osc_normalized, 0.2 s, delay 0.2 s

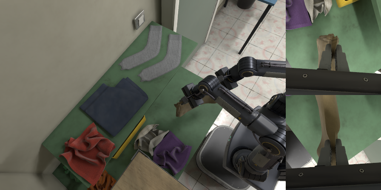R 425 -34 1137, 34 20 -92, 85 -48 21, 8. L 517 131 1137, 34 20 -92, 85 -48 21, 7. Base. Camera 406 490 2070, 30 -27 -91, -81 -58 -10

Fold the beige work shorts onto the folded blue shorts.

[0.062, 0.032, 0.097, -0.033, -0.085, 0.127, 0.90, -0.011, 0.072, 0.099, -0.027, -0.079, 0.130, 0.92, 0.000, 0.000, 0.000]
